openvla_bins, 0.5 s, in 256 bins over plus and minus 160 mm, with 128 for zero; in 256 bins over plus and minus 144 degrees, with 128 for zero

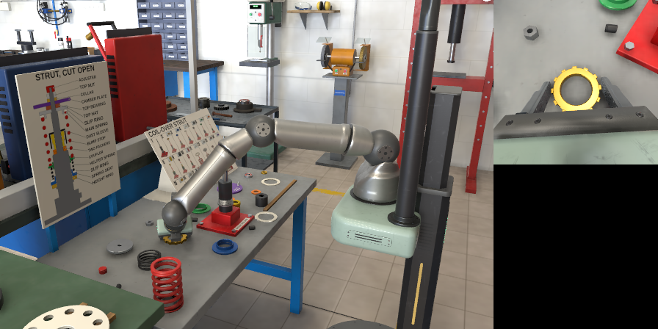R -246 243 1533, -14 43 89, 98 -8 19, 81. Base. Camera 1483, -1 -94 -34

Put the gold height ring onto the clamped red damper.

128 107 121 128 128 128 165 128 128 128
